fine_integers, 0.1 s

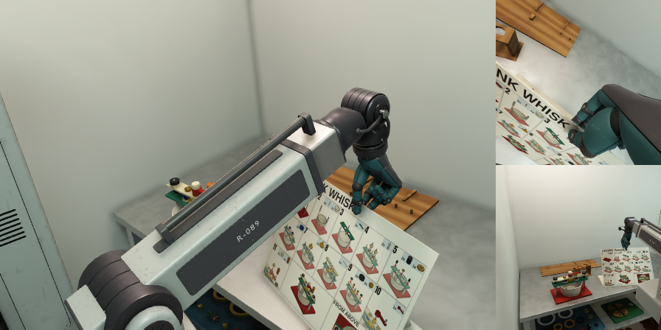R 557 47 1115, -48 2 -88, 88 -4 -48, 0, tips 15 39 121, 22 52 120, 6 51 123, -8 28 64, -17 31 56. Base. Camera -44 -593 1701, 42 78 -47, 84 -53 -11
55681,4653,111499,-19862,-18877,4823,0,1495,3900,12149,2215,5164,12017,597,5119,12297,-818,2809,6440,-1726,3088,5645,0,0,0

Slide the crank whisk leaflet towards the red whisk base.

55697,4635,111513,-19723,-19071,4871,0,1830,6347,10912,2109,4295,11662,431,3671,11398,-849,2804,6335,-1671,3105,5702,4,-7,0
